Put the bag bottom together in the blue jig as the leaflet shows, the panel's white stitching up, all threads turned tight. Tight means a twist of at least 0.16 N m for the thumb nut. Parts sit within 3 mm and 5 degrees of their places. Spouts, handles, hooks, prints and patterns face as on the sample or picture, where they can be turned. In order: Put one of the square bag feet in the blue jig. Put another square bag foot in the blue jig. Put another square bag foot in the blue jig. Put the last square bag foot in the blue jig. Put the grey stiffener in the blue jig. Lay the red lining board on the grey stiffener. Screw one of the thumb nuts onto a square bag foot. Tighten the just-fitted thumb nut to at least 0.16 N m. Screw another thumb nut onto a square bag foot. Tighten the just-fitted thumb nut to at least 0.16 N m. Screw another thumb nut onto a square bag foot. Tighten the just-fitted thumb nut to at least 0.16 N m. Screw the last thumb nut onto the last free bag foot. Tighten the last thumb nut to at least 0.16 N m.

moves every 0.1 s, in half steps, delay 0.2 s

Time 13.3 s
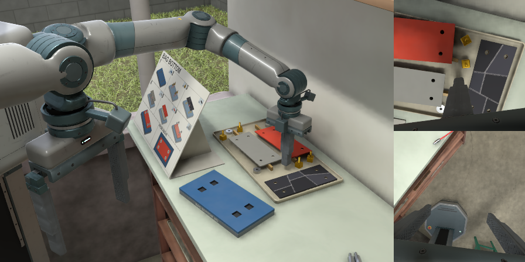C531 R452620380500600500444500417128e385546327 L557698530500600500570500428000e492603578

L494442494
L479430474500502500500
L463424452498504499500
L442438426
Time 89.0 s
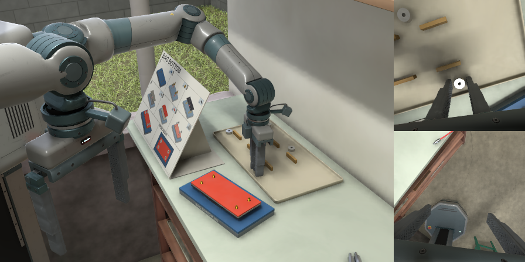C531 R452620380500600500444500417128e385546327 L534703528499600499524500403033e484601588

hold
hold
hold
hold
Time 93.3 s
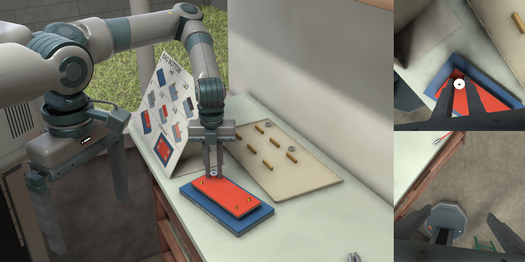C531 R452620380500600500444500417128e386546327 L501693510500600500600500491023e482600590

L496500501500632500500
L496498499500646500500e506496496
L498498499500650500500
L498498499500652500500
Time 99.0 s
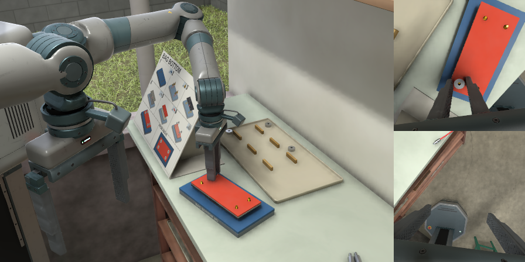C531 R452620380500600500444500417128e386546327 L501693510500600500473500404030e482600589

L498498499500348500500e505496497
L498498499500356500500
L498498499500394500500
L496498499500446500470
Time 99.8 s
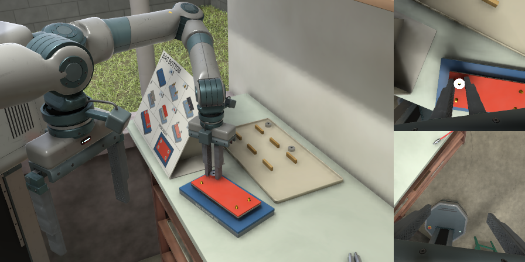C531 R452620380500600500444500417128e386546327 L501693510500600500582500443023e482600589

L498498499500650500500
L498498499500650500500
L498498499500650500500
L498496499501652498500
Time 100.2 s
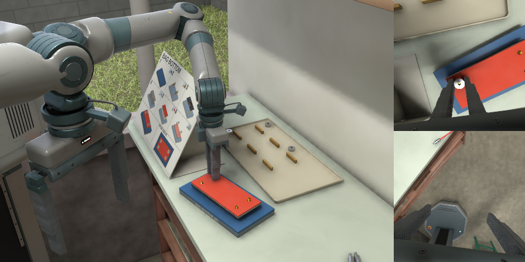C531 R452620380500600500444500417128e386546327 L501693511500600500525500403023e482600589

L498496499499652497500
L498496499499652497500
L498496499500652500500e505494497
L498498499501652498500
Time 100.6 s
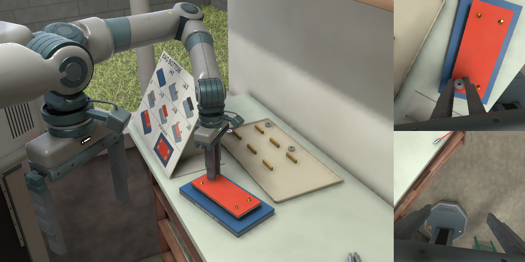C531 R452620380500600500444500417128e386546327 L501693511500600500446500416023e482600589

L498498499501652498500
L496498499501652498500
L496498499500652500500
L498496499500652500500
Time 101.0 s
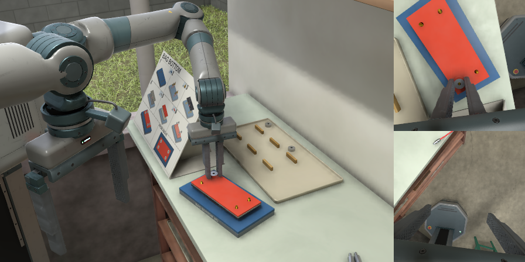C531 R452620380500600500444500417128e386546327 L501693511500600500401500483023e482599589

L498496499500650500500
L496496499500650500500
L496498499499652497500
L496498499499652497500
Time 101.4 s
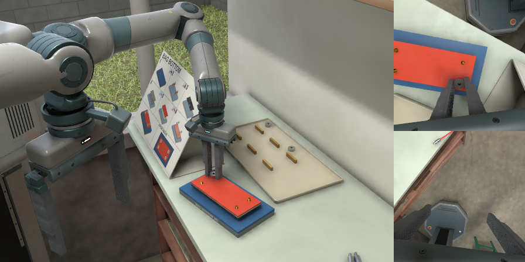C531 R452620380500600500444500417128e386546327 L501693511500600500421500561023e482599589

L496498499500652500500e504494499
L498496499500652500500
L498496499500652500500
L498496499500652500500
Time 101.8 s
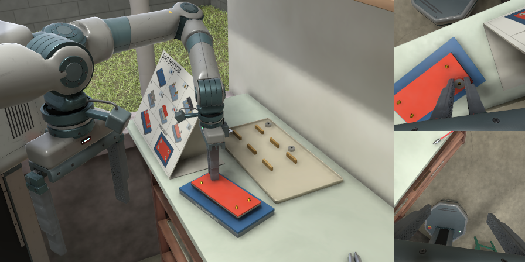C531 R452620380500600500444500417128e386546327 L501693511501600500491500600023e482599589

L496498499500652500500
L496498499500644500500
L496498499500606500500
hold
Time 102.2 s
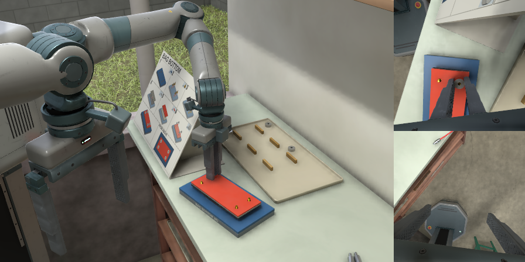C531 R452620380500600500444500417128e386546327 L501693511500600500568500574023e483599589

hold
hold
hold
hold
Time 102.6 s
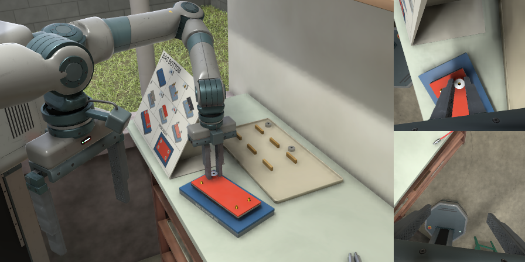C531 R452620380500600500444500417128e386546327 L501693510500600500593500536023e483599589

L498496499500456500510
L498496499500412500507
L498496499500374500500
L498498499500358500500
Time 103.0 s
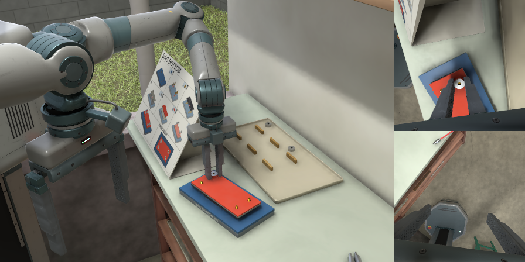C531 R452620380500600500444500417128e386546327 L501693510500600500592500539028e483599589

L498498499500354500500
L498498499500352500500e505496497
L496498501500354500500
L498498499500354500500
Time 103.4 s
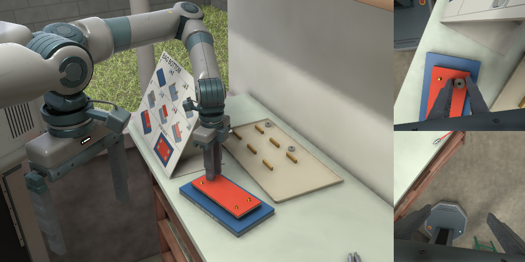C531 R452620380500600500444500417128e386546327 L501693510500600500544500590030e483599589

L498498499500352500500
L498498499500352500500
L497498501500352500500
L498498499500354500500
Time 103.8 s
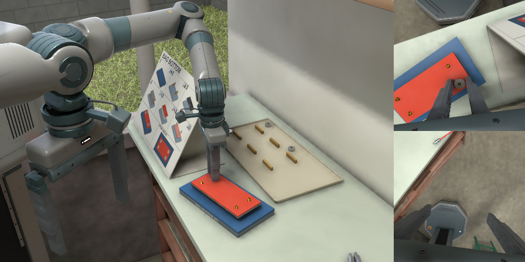C531 R452620380500600500444500417128e386546327 L501693510500600500466500594030e483599589

L496498501500354500500
L498498499500352500500
L498498499500352500500
L498498499500352500500
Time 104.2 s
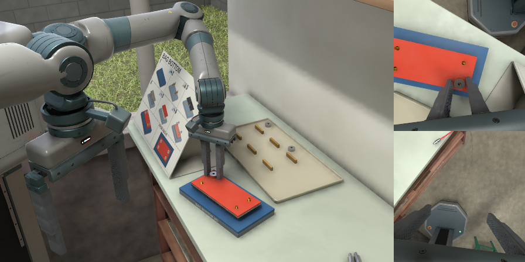C531 R452620380500600500444500417128e386546327 L501693510500600500409500541030e482599589

L498496499500352500500e506496496
L496498499500352500500
L496496499500354500500
L496498499499354502500
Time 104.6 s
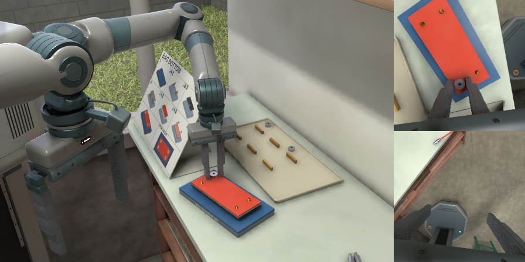C531 R452620380500600500444500417128e386546327 L501693510500600500407500462030e482600589

L498498499499354502500
L498498499500352500500
L497498501500352500500
L498498499500352500500
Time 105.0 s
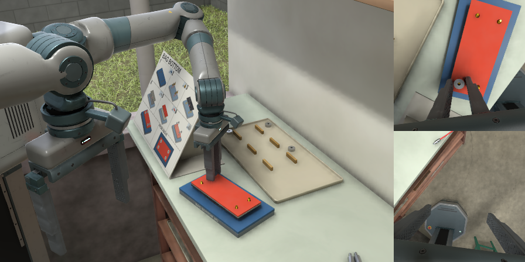C531 R452620380500600500444500417128e386546327 L501693510500600500463500407030e482599589

L496498499500352500500
L496498499500352500500
L498496499500354500500
L497498501500360500500
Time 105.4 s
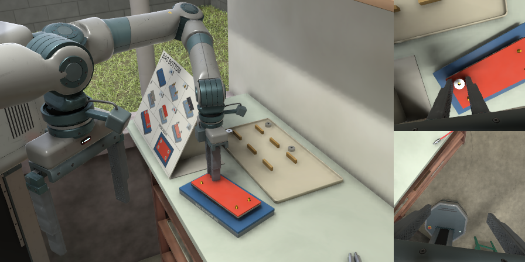C531 R452620380500600500444500417128e386546327 L501693510500600500541500409030e482600589

L498498499498398499500
L497500501500448500470
L498498499500522500500e504494499
L498498499500582500500
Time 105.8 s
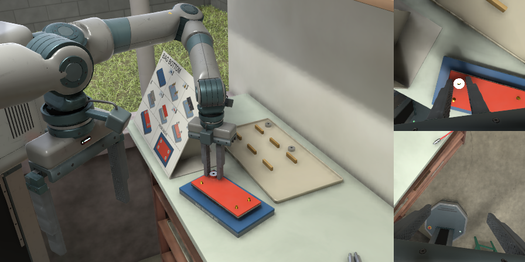C531 R452620380500600500444500417128e386546327 L501693510500600500592500462030e482601589

L498498499500622500500
L498498499501640498500
L498498499501644498500
L498498499501646498500
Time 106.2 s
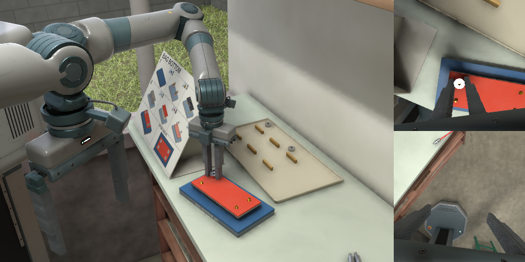C531 R452620380500600500444500417128e386546327 L501693510500600500580500439023e482600589

L498498499500646500500
L498498499500648500500
L498498499500648500500
L498498499499648497500
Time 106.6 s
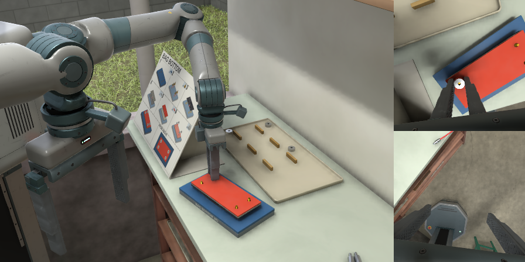C531 R452620380500600500444500417128e386546327 L501693511500600500513500401023e482600589

L498498499499648497500
L498498499499648497500e503494499
L498498499501648498500
L498498499501648498500
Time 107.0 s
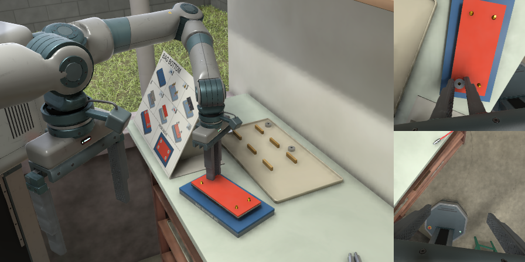C531 R452620380500600500444500417128e386546327 L501693511500600500437500422023e482600590

L499498497500646500500
L498498499500646500500
L496498499500646500500
L496498499499648497500
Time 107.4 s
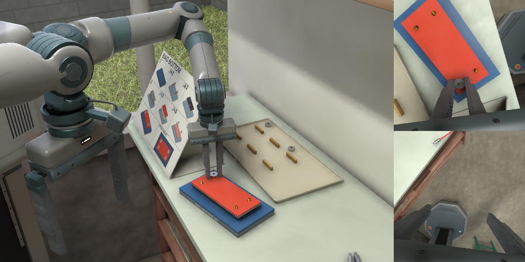C531 R452620380500600500444500417128e386546327 L501693511500600500400500491023e482599589

L496498499499648497500
L496498499500648500500
L496498499500648500500
L496498499500648500500e505494497
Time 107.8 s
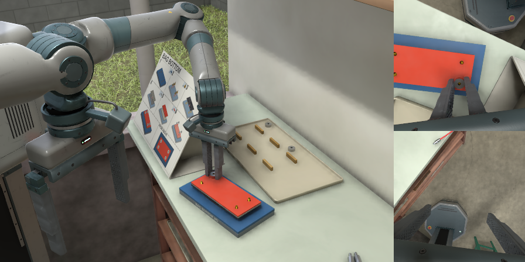C531 R452620380500600500444500417128e386546327 L501693511500600500424500566023e482599589

L496498499500648500500
L496498499500648500500
L496498499500648500500
L496498499500646500500
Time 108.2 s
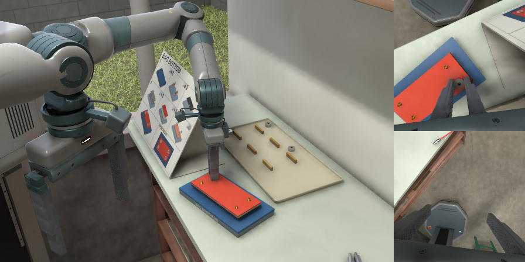C531 R452620380500600500444500417128e386546327 L501693511500600500495500600023e483599589

L496498499500646500500
L496498499500640500500
L498496499500604500500
hold
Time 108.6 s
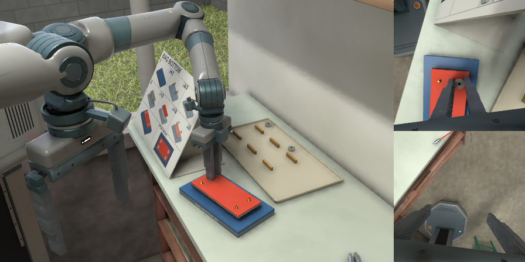C531 R452620380500600500444500417128e386546327 L501693510500600500568500573023e483599589

hold
hold
L498496499500502500500
hold
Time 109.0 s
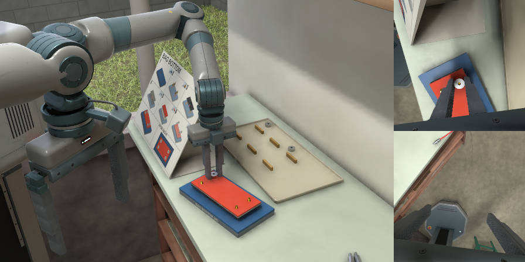C531 R452620380500600500444500417128e386546327 L501693510500600500593500536023e483599589

hold
hold
L496498499500454500510
L496498499500408500507
L496498499500368500500
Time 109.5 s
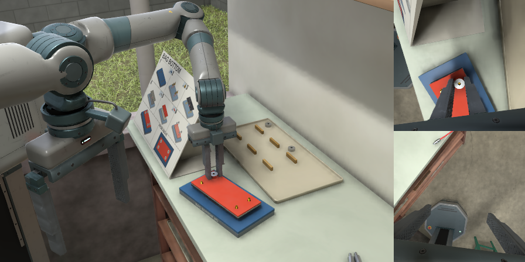C531 R452620380500600500444500417128e386546327 L501693510500600500594500535023e483599589

L497498501500354500500
L498498499500350500500e504494499
L498498499500348500500
L498498499500348500500
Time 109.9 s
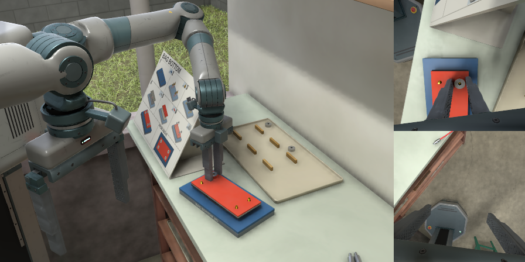C531 R452620380500600500444500417128e386546327 L501693510500600500560500580030e483599589

L498498499500346500500
L497498501500346500500
L497498501500346500500
L497498501500348500500
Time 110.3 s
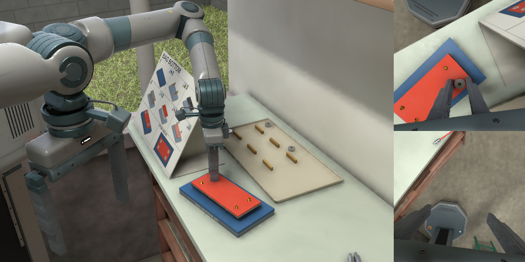C531 R452620380500600500444500417128e386546327 L501693510500600500481500598030e483599589

L496496499500348500500
L496498499500348500500
L496496499500348500500
L498498499500348500500
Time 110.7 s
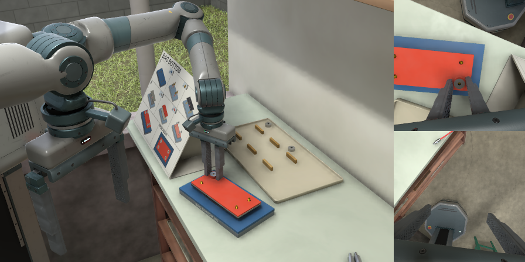C531 R452620380500600500444500417128e386546327 L501693511500600500414500552030e482599589

L498498499500348500500
L498498499499348502500
L498498499499346502500e505496497
L498498499500346500500
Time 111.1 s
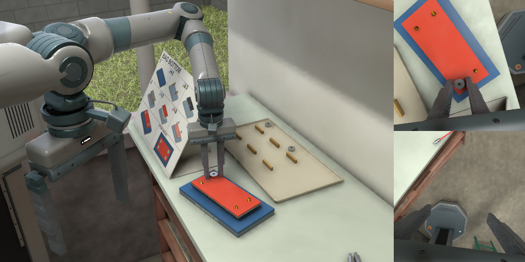C531 R452620380500600500444500417128e386546327 L501693510501600500404500472030e482600589

L498498499500346500500
L496498499500348500500
L496498499500348500500
L496498501500348500500
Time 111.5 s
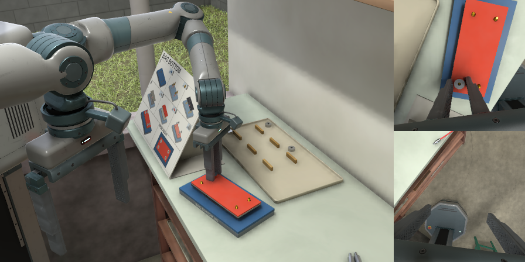C531 R452620380500600500444500417128e386546327 L501693510500600500457500410030e482599589

L498498499500348500500
L498496499498348499500
L498498499498348499500
L498496499498348499500
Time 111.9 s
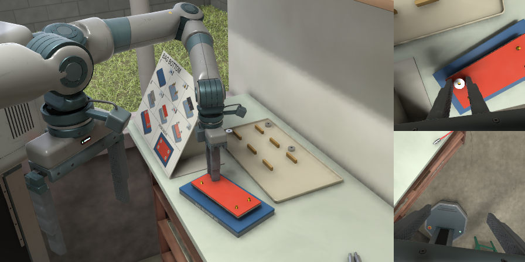C531 R452620380500600500444500417128e386546327 L501693510500600500538500407030e482600589

L497498501499354502500
L498498499500394500500
L498500499500438500500
hold
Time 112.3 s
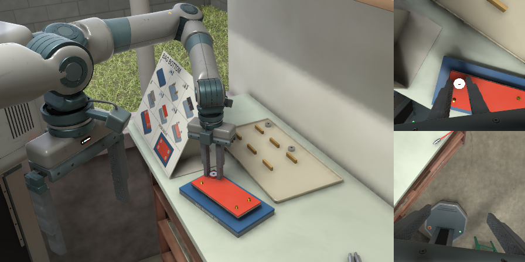C531 R452620380500600500444500417128e386546327 L501693510500600500594500465030e482600590

hold
hold
L496496499500500500470
hold
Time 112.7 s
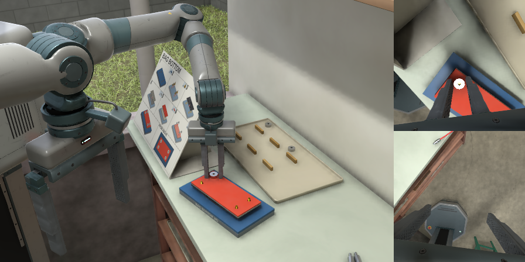C531 R452620380500600500444500417128e386546327 L501693510500600500600500491030e482601590

hold
hold
L498496499
L501496496
L503496492500508500500e511494491
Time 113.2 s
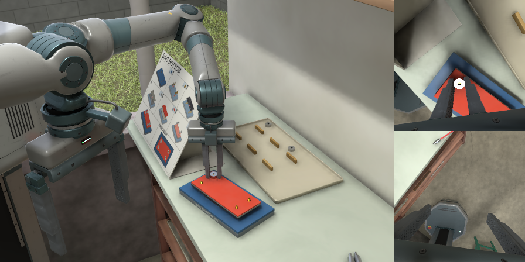C531 R452620380500600500444500417128e386546327 L501693510500600500600500491023e482601589

L503496492500546500500e509498490
L503496492499592497500e506498494
L504496495499628497500e503500497
L503496497499646497500
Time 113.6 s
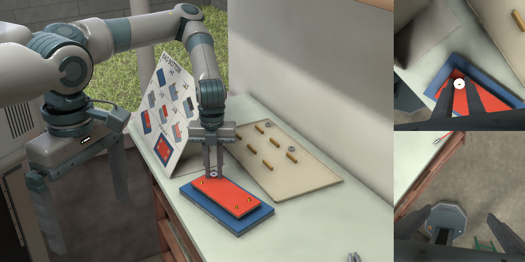C531 R452619380500600500444500417128e386546327 L501693510499600500599501486023e483600589

L503496497499652497500
L504496495497654497500
L504498495497654497500
L504498495497654497500
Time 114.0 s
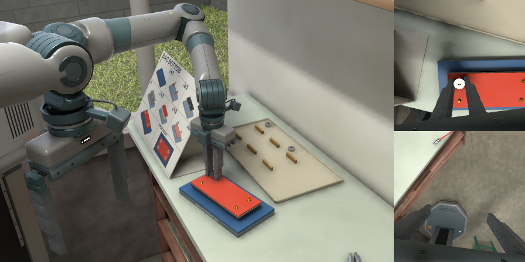C531 R452619380500600500444500417128e386546327 L501693510499600501565501424023e483600588

L504496495497654497500
L504496495497654497500
L504496495497654497500e503494497
L504496495499654497500
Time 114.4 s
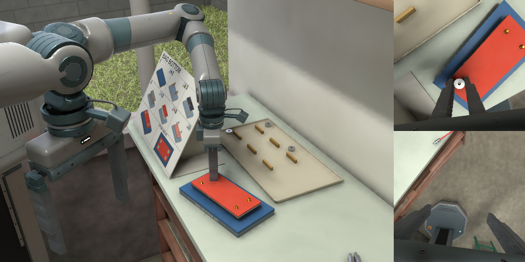C531 R452620380500600500444500417128e386546327 L501693510499600501488501401023e483600588

L504496493499654497500
L504496493499654497500
L503496492499654497500
L503496492497654497500
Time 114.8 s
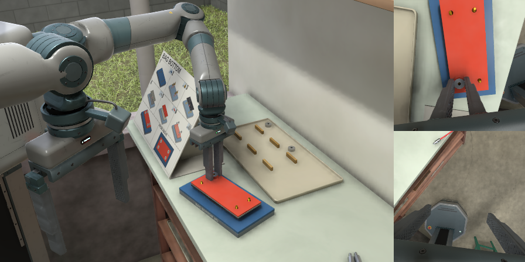C531 R452620380500600500444500417128e386546327 L501693510499600501418500442023e483600588

L503496492497654497500
L503496492497654497500
L503496492497654497500
L503496492497656497500
